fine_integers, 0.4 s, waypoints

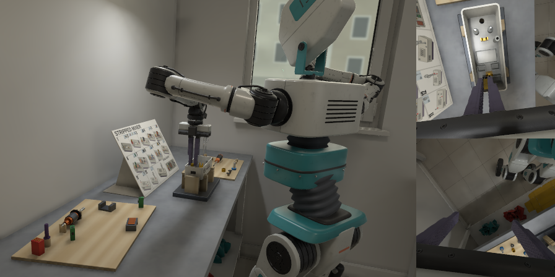R 319 -320 309, 0 0 -100, 0 100 0, 128. L 441 206 142, 0 0 -100, -75 -66 0, 11. Base. Camera -560 860 486, 79 -58 -20, -58 -82 6
31885,-32021,30894,20,31415,17,12800,44066,20649,14155,-28575,12977,27,1097,0,0,0

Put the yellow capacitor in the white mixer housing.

31931,-32012,30862,20,31422,14,12800,44115,20607,12696,-28607,13003,30,0,-2,-2,-3
